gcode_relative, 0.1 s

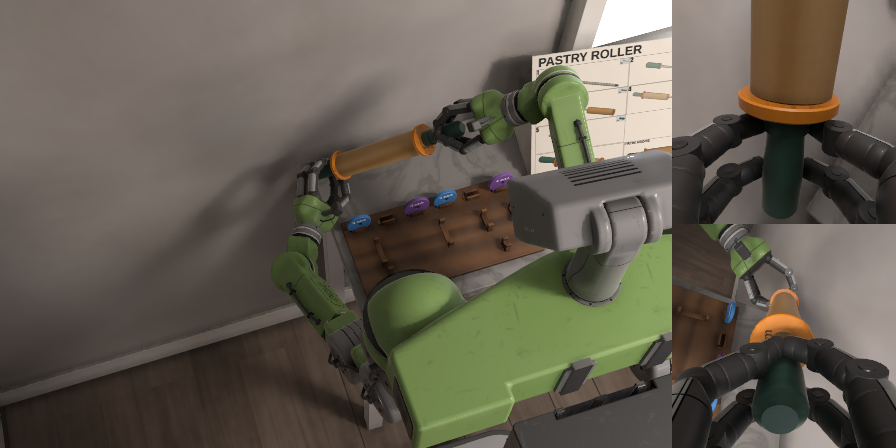R 555 -44 347, 40 61 -68, 81 12 58, 0, tips 19 -4 145, 18 5 145, -18 4 143, -18 -6 144. L 682 150 129, 84 -55 0, -39 -60 -70, 22, tips 18 20 145, 18 -18 146, -18 -19 146, -18 19 146. Base. Camera -333 400 1710, 48 -12 -87, -30 -95 -3

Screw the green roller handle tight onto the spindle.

T1 G91 G1 X0.0 Y0.0 Z0.0 A4.4 B7.4 C-8.0 S0.0
T2 G91 G1 X0.0 Y0.0 Z0.0 A0.0 B0.0 C0.0 S7.4
